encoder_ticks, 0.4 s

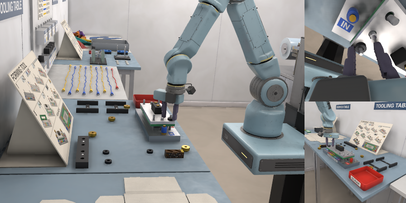R joints 2 23 13 128 -19 35 -39, 441 58 78, 0 0 -100, 76 -66 0, 32. Torso joints 510. Base. Camera 748 1255 480, -18 -94 -27, -98 17 7
2074,2310,2201,3499,1828,2451,1601,32,510,0,0,2048

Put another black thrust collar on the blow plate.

2035,2311,2211,3432,1817,2530,1613,32,510,0,0,2048
